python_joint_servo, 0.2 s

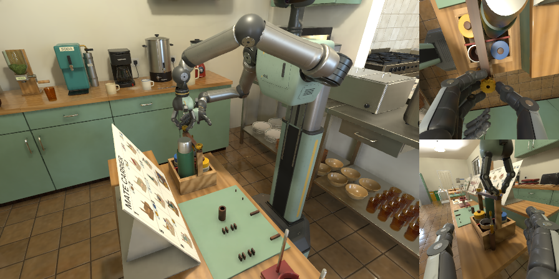R joints -21 36 13 111 -53 28 115, 449 -199 188, 50 87 -3, 87 -50 -1, 126, tips 0 -75 145, 23 74 147, 0 74 147, -23 74 147. L joints 117 -12 -125 74 -57 35 -17, 549 -93 236, 0 0 -100, 96 -27 0, 23, tips 0 19 146, 23 -12 145, 0 -21 147, -23 -12 145. Torso joints 773. Base. Camera 851 810 682, -38 -79 -48, -90 43 0
right.servo_j([-0.362, 0.621, 0.225, 1.943, -0.926, 0.481, 2.008])
right.gripper.move(0.126)
right.move_thumb(0.000, -0.075, 0.145)
right.move_index(0.023, 0.074, 0.147)
right.move_middle(0.000, 0.074, 0.147)
right.move_ring(-0.023, 0.074, 0.147)
left.servo_j([2.034, -0.207, -2.184, 1.292, -0.988, 0.617, -0.304])
left.gripper.move(0.023)
left.move_thumb(0.000, 0.019, 0.146)
left.move_index(0.023, -0.012, 0.145)
left.move_middle(0.000, -0.021, 0.147)
left.move_ring(-0.023, -0.012, 0.145)
torso.move(0.773)
base.move(0.000, 0.000, 0.000)

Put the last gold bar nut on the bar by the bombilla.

right.servo_j([-0.362, 0.621, 0.226, 1.945, -0.926, 0.480, 2.010])
left.servo_j([2.040, -0.210, -2.189, 1.296, -0.978, 0.623, -0.750])
left.gripper.move(0.008)
left.move_thumb(0.000, 0.011, 0.143)
left.move_index(0.023, -0.013, 0.145)
left.move_middle(0.000, -0.008, 0.143)
